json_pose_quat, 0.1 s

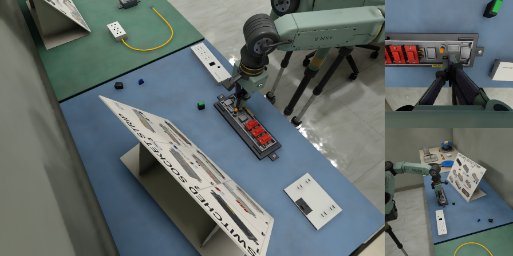R 577 190 49, 0 0 -100, -1 -100 0, 0. Base. Camera 936 479 632, -26 -44 -86, -84 54 -2
{"arm": {"position": [0.577, 0.190, 0.049], "rotation": [0.001, 1.000, -0.007, 0.001], "gripper": 0.000}, "base": [0.000, 0.000, 0.000]}

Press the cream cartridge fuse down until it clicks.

{"arm": {"position": [0.577, 0.190, 0.038], "rotation": [0.002, 1.000, -0.007, -0.001]}}
